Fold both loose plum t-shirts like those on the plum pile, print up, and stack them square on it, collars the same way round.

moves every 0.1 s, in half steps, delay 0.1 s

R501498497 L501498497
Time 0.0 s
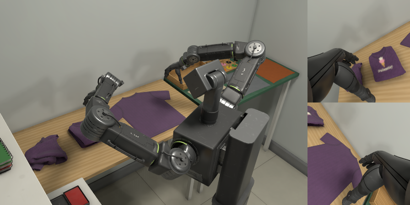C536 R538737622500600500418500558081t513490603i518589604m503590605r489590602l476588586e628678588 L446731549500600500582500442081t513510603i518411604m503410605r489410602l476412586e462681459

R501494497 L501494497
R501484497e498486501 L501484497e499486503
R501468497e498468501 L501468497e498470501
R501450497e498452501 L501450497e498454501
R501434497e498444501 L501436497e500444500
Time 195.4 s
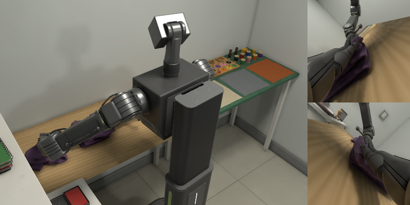C536 R457798581465591477423458451025t546587562i522620581m504629585r485622581l467603572e558744614 L420797554532590528432543441025t547413563i523379581m504371586r485378582l466397571e416725477

R496498497500504500500 L490500498
R496498495 L490500498498504501500
R496498495501504502500 L488500499
R496500495 L488500499
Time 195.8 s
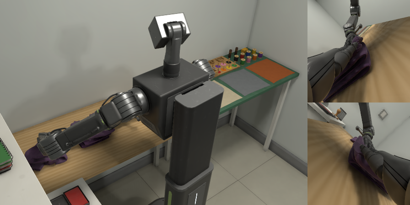C536 R456798581464591478423458453025t546587562i522620581m504629585r485622581l467603572e558744614 L419797554533590527431543441025t547413563i523380582m504371586r485378582l466397571e416725479

R496500497500504500500 L488500499499502503500i499501501
R496500497 L488500499499502503500l500500501
R496498497500504500500 L488500499r499501501
R496498497 L488500499498502501500
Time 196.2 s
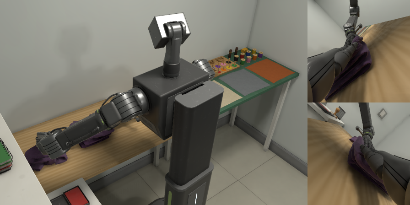C536 R455798581463591478422457454025t546587562i522620581m504629585r485622581l467603572e557744614 L417797554533591527430542442025t547413563i522380582m504371586r486378582l466397571e416725480

R496498495 L488500499498502501500
R496498495500504500500 L490498498498504501500m499501501l500500499
R496500495 L490498498
R496500497500504500500 L488500499
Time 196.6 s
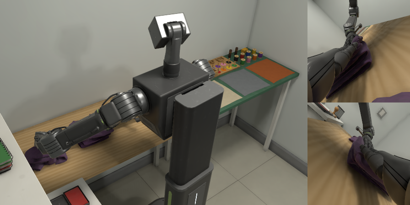C536 R454798580463590479421457455025t546587562i522620581m504629585r485622581l467603572e557744614 L415797553533591526429542443025t547413563i522380582m504371586r485378582l467397572e416725481

R496500497 L488500499500502500500l500500499
R496500497500504500500 L488500499l500499498
R496498495 L488500499498502501500
L490498498498502501500i500501501l499499497
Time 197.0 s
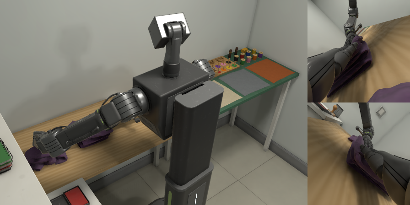C536 R454798580463590480421457457025t546587562i522620581m504629585r485622581l467603572e556744614 L413797553533591526428542445025t547413563i522380582m503371586r485378582l467398573e416726483

Ll499499497
Ll499499496
L500500500l499498496
Li501501501l499498495
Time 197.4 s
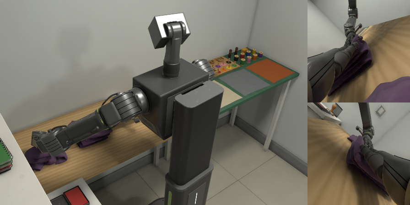C536 R453798580463590480420457457025t547587562i522620581m504629585r485622581l467603572e556744614 L412797553533591525427542445025t547413563i522380582m503371586r485378582l467397572e416726484

Ll499499497
Ll499500500
Lm500500501l500501502
R503480501 L501480497500498500500l500501503
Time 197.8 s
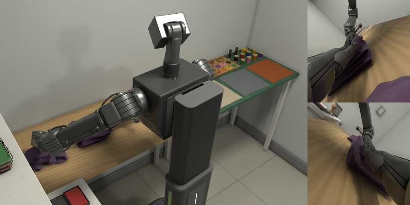C536 R453798580462590480420457457025t547587562i522620581m504629585r485622581l467603572e556744614 L412797553533591525427541445025t547413563i523380581m503371586r485378582l466395567e416726484

R504454500502500499500 L502454495500496500500
R511434504503502496500 L505430491499490503500m500500499l500501503
R521428507505506493500 L513418489495482507500i500499500m500499498r500499500
R537430513505512488500 L522414485490474512500
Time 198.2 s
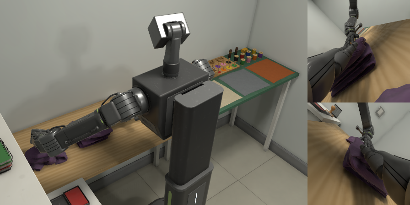C536 R453793580463591481420458457025t546587562i522620581m504629585r485622581l467603572e557743616 L412792553532591525428541444024t547413563i523381582m503371587r485379583l466396570e415723480

R553436518506516486500 L531416482486470513500m500499498l501500500
R563442525507518483500 L535420481485466514500
R564448527507522483500 L534426483484464512500i500500499r500500499
R562452527506524481500 L533432486483462511500i500499499r501500500
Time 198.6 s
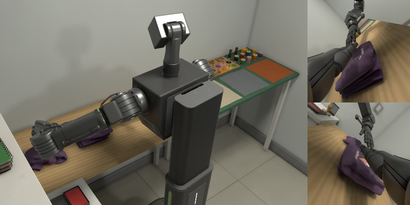C536 R460782582468594486414465462025t546587562i522620581m504629585r485622581l467603572e565741618 L415780550522595523435532431024t547413563i523379582m503373589r485378582l467396571e414711466

R560454527506528479500 L531438490483460511500i500500499l500501500
R556456528505532478500 L529442495485460510500
R553460527505534478500 L528448498484462508500
R549466527506532479500 L528454502486464507500
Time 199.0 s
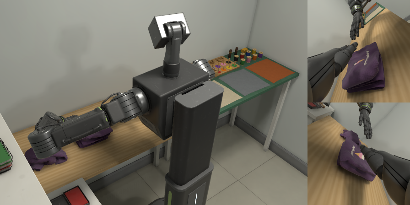C536 R470775587477597493407476474025t546587562i522620581m504629585r485622581l467603572e573740618 L419770548511598517450520416024t547413563i523380581m503374589r486378582l467397572e416701457

R545470525506530479500 L526460503486464507500r499500500l500500501
R540476523505528482500 L523466506487466506500
R537480522505526482500 L521472507489468505500
R528486515503520488500 L516480506491476504500r500500499l499500500
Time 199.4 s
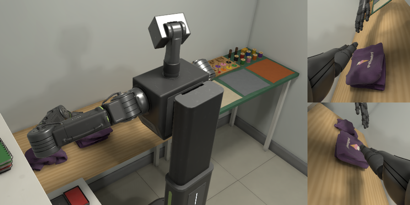C536 R477770591487599498401487490025t546587562i522620581m504629585r485622581l467603572e576738619 L422763548504599510467511406024t547413563i523380581m503374589r485378582l467397572e417697454

R518490509
Lr501500500
L503498501
Lr500500501
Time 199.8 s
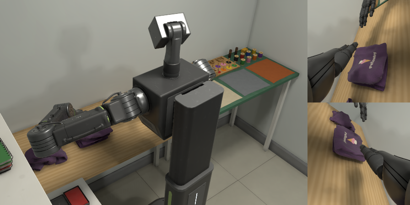C536 R481768593492600500400492498025t546587562i522620581m504629585r485622581l467603572e577738619 L424761549501600506476507403024t547413563i523380581m503374589r485378581l466397572e417696453

R502500499
hold
Lr500499499
Lt501500500i499500501m500499499
Lt512510506i498505507m500504503r500500499
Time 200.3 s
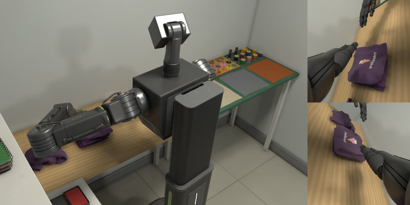C536 R481769593493600500400493499025t546587562i522620581m504629585r485622581l467603572e577738619 L424761549502600506476506403024t547413563i523380581m503374589r485378582l466397572e417696454

Lt519532520i497514514m500510508r501506506l501501502
Lt508558535i496522519m500523514r503518515l503503504
Lt477576538i497522516m500530513r503524517l507508509
Lt451572524i498517510r503525514l509514512
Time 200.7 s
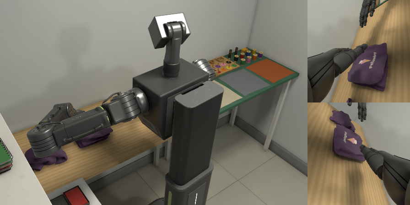C536 R481769593493600500400493498025t546587562i522620581m504629585r485622581l467603572e577738619 L424761549502600506476506403038t564438580i520391593m503384597r486384587l467398573e417696454

Li499512506m500514503
Lt473524499i499507503m500506501r501509504
Lt489509497l501503502
Rt501500500 Lm500502500l501501501
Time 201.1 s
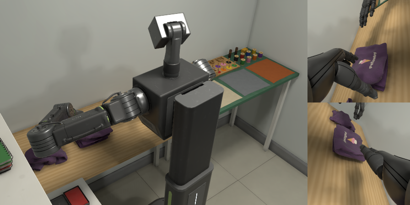C536 R481769593493600500400493498025t546587562i522620581m504629585r485622581l467603572e577738619 L424761549502600506476506403081t517508604i518410604m504408605r489408601l475411585e417696454

Rt512490506i499495506m500497504r500499501 Lt498501500l501502501
Rt519468521i498488512m500487512r501494507l501499502 Ll501501501
Rt508442535i496475520m500475516r502487511l503496505 Ll501500500
Rt477424538i496474517m500471515r503476517l507490510
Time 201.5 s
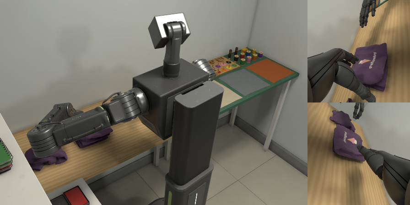C536 R481769593493600500400493498027t552583565i522618584m504627587r485621582l467603572e577738619 L424761549502600506476506403081t513511603i517412605m504410605r489410602l476413586e417696454

Rt451428524m500473509r503475514l508489511 Ll500499500
Rt455452509i499490505l506492507
Rr501490504
Rl502496503
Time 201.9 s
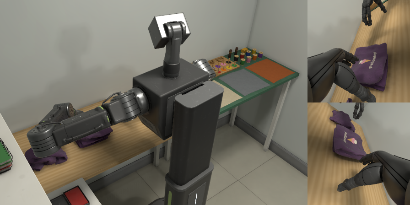C536 R481769593493600500400493498081t524498606i518591603m504592605r489594601l475592583e577738619 L424761549502600506476506403081t513510603i517412605m504410605r489410602l477412586e417696454

Rt496497499 L500500496t500498501i500501500m500502500r500502500l500501501
L492504488504500500500
L483510479506500499500t500496501i500503501m500504500r500504500l500503502
L474514470508500498500m500501500r500503500
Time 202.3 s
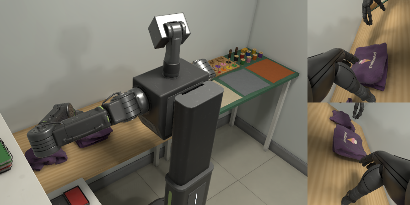C536 R481769593493600500400493498081t514490603i518589604m504590605r489590602l476589585e577738619 L423761548502600507476507403081t513509604i517415605m504412605r489411603l476413586e417696453

L467518465510500497500t500499500i500497499r500503500
L464520462512500497500t500496500i500501499m500505500r500504500l500503502
L463522460512500497500m500505500l500504502
L462522458513500498500r500504500
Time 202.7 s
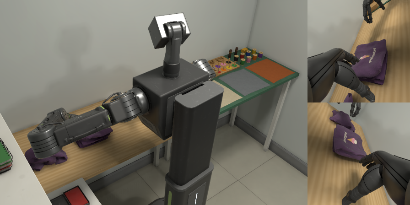C536 R481769593493600500400493498081t513490603i518589604m504590605r489590602l477588585e577738619 L419764544503599512476512404080t513507604i517416606m504414605r489415603l476415588e419694450

L459522458513500498500t500495501i500503499m500505500r500504500l500503501
L459522458513498498500t500493501i500504499m500505500r500504500l501503501
L459522458513498498500t500498500i500501499m500505500r500504500
L460520459513498498500t499509498i501490498m500505500r500504500l500505502
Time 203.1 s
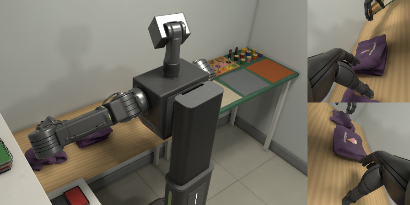C536 R481769593493600500400493498081t513490603i518589604m504590605r489590602l477588585e577738619 L413767538505598518476518405068t513501606i517421607m504420605r489420602l476420590e421692447

L464518462511500499500m500505500r500504500l500507502
L467518465511500499500m500505500r500504500
L472514469509500500500t500498501i500502501m499500500r500502500l500501500
L481510480t500489502i500507502m499500500l500497500
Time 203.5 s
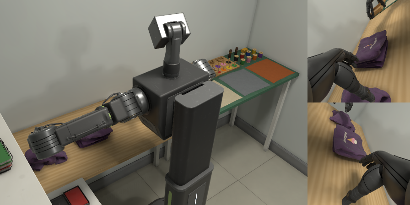C536 R481769593493600500400493498081t513490603i518589604m504590605r489590602l477588585e577738619 L406771532506597524477525406076t512508604i518413605m504426605r489425602l477427592e422691446

Lt500495501i500505501m500502500r500502500l501500500
Lt500493500i500508500r500503500l500502500
Lt500493499i500508499
L502498499500500500500t500492499i500508499
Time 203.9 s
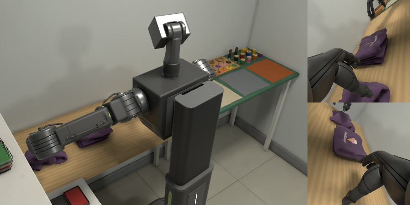C536 R481769593493600500400493498081t513490603i518589604m504590605r489590602l477588585e577738619 L404772529506596527477528407064t512501605i518420606m503428605r489427602l477427592e422691446

Lt501500500i500498500m500502500
Lt501491500i500503500m500504499
L504498498500502500500t500498500m500501500
L505500497496510502500t500494500m500501500
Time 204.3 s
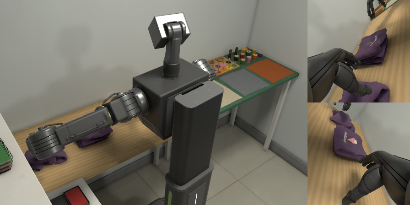C536 R481769593493600500400493498081t513490603i518589604m504590605r489590602l477588585e577738619 L404772529506596527477528407055t513495605i518424606m504430605r489429602l477428591e422691446

L509502496493520504500t500502499i500499499m500498500
L510506497489528505500t500501500i500501500
L512512497487532506500m500499500r500501500
L510518497487536506500
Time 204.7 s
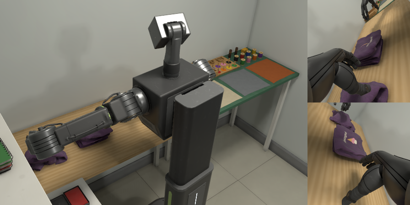C536 R481769593493600500400493498081t513490603i518589604m504590605r489590602l477588585e577738619 L405773529507597523467524409050t513492605i518428605m504430605r489429602l477428591e421692447

L510524497487538506500t500499500
L508530498486540507500t500493499i500503500m500502500
L508534498486540507500t500499500i500501500m500501500l500501500
L506538499486538507500e479526539
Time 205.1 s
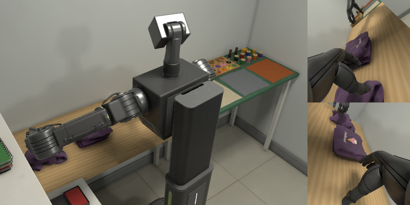C536 R481769593493600500400493498081t513490603i518589604m504590605r489590602l477588585e577738619 L406777528508599514448516416045t513489605i518431606m504431605r489429602l477428591e419696450

L505540502487534506500t500503500
L504548503
L503554501495512504500
L501558502
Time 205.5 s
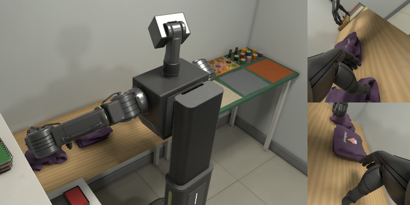C536 R481769593493600500400493498081t513490603i518589604m504590605r489590602l477588585e577737619 L406784528507599507435510425047t513491605i518431606m504431605r489429602l477429592e416700456

L501554502
L503538501
L503520501
hold
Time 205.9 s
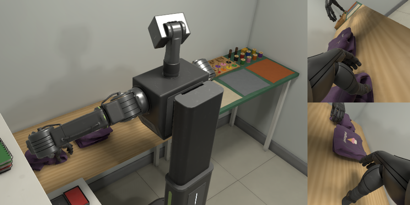C536 R481769593493600500400493498081t513490603i518589604m504590605r489590602l477588585e577737619 L406792528506600507433509426047t513491604i518431606m504431605r489429602l477429592e415705460

hold
hold
L501498502t500499500i500501500m500501500r500501500l500502500
Lt500496500i500502500r500505500l500504500
L499500503t500489499i500505499m500503499
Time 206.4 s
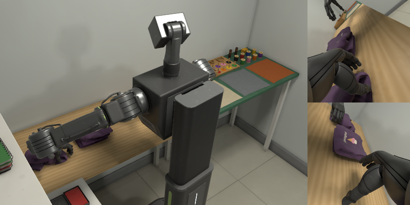C536 R481769593493600500400493498081t513490603i518589604m504590605r489590602l477588585e577737619 L406793528506600507433509426047t513491604i518431606m504431605r489429602l477429592e415705461

L499500503t500496500i500504500m500504500l500505500
L499500503t500497500i500505500m500505500r500504500
L499500503t500498500i500505500r500505500l500505500
L499500503t500497500m500504500
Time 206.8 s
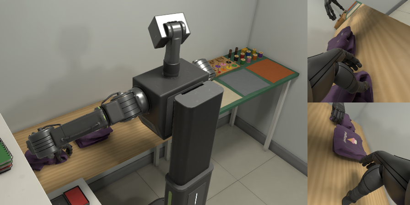C536 R481769593493600500400493498081t513490603i518589604m504590605r489590602l477588585e577737619 L405793529506600507433509426036t513485604i518436605m504436605r490435603l477435592e415706461

L499500503t500497500i500502500m500501500r500505500l500504500
L499500503t501490498i500504499m500502499r500505500l500504500
L499500503t500497500i500504500m500504500r500505500l500504500
L499500503t500497500i500504500
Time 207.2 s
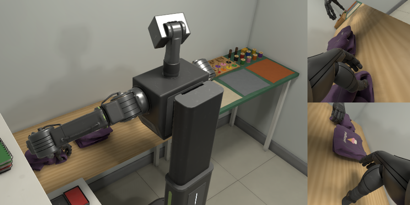C536 R481769593493600500400493498081t513490603i518589604m504590605r489590602l477588585e577737619 L405793529506600507433509426026t513478604i518441605m504438604r490441603l476440592e415706462

Lt499500501i500503501
L501500502t500501500i500500501l500501500
Lt500493499i500503499m500502500r500504500l500504500
Lt501485496i500508498m500504499l501505500
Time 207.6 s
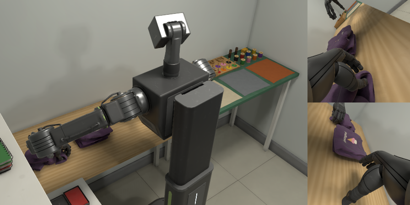C536 R481769593493600500400493498081t513490603i518589604m504590605r489590602l477588585e577737619 L405794530506600507433509426022t513478604i518444606m504442605r490444603l476442592e414706462

Lt502480494i500511497m500506499
Lt502484494r500503500
Lt501494498i500504499r500503500l500503500
Lt500500501i499502499r500504500
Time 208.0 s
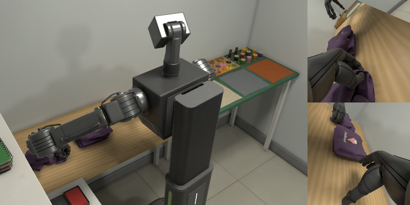C536 R481769593493600500400493498081t513490603i518589604m504590605r489590602l477588585e577737619 L405794530506600507434509426002t514464601i518450604m504447604r490448603l477447592e414707462

Lt500503501i499501500l500503500
Lt499504502m500500501
Lt500504502i500500501
Lt500504502i500499501r500499500l500499500
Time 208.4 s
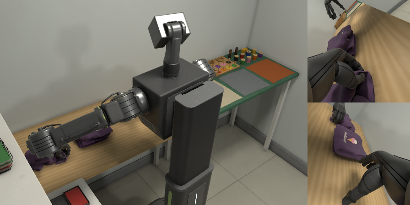C536 R481769593493600500400493498081t513490603i518589604m504590605r489590602l477588585e577737619 L405794530506600507434509426004t513466602i517450604m504448604r490451603l477450592e414707462

Lt500505502i501498501m500501501r500496500l500496500
Lt500498500i500501500m500501500r500502500l500502500
Lt500491497i500504498m500503499
L503498501498500501500t501483494i500509497m500505498
Lt499501501i500502501m500504500r500500499l500500501
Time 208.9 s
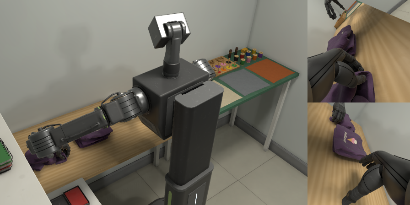C536 R481769593493600500400493498081t513490603i518589604m504590605r489590602l477588585e577737619 L405794530506600507434509426006t513468603i517451605m504449605r490452603l477450592e414707462

Lt500498500i500501500m500501500r500501499l500501500
Lt501490496i499506498m500502499r500502500l500502500
Lt502482492i499510496m500505498r500504500l500504499
Lm500505498r500503500
